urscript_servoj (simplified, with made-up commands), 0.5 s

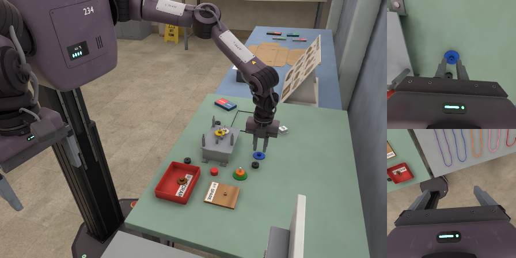R joints -16 127 18 115 -72 31 131, 417 -359 360, 0 0 -100, 0 -100 0, 110. L joints 79 25 -119 47 -58 15 40, 596 291 42, 0 0 -100, 98 22 0, 24. Torso joints 866. Base. Camera 845 -512 711, -46 68 -58, 85 53 -5
right: servoj([-0.2830, 2.2195, 0.3188, 2.0021, -1.2532, 0.5419, 2.2900])
right: rq_move(0)
left: servoj([1.3841, 0.4438, -2.0720, 0.8126, -1.0146, 0.2551, 0.7032])
left: rq_move(200)
set_torso([0.866])
set_base([0.000, 0.000, 0.0000])

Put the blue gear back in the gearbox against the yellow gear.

right: servoj([-0.2846, 2.2205, 0.3194, 2.0009, -1.2525, 0.5426, 2.2899])
left: servoj([1.3810, 0.4462, -2.0720, 0.8142, -1.0098, 0.2509, 0.7033])
set_base([0.000, 0.000, -0.0003])
